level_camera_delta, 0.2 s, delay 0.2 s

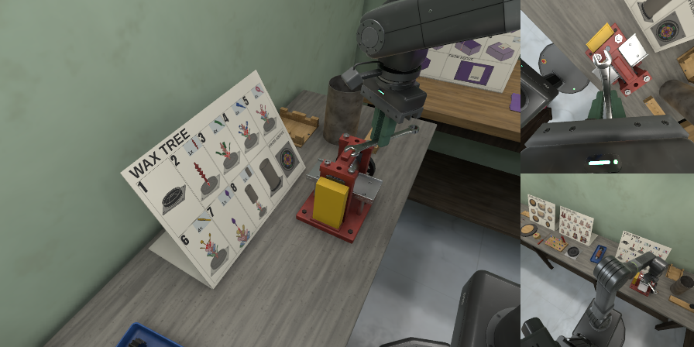R 219 400 509, 0 100 0, -38 0 93, 13. Camera 626, -3 69 72, 100 5 0

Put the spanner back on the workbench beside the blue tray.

R425494431499492500487
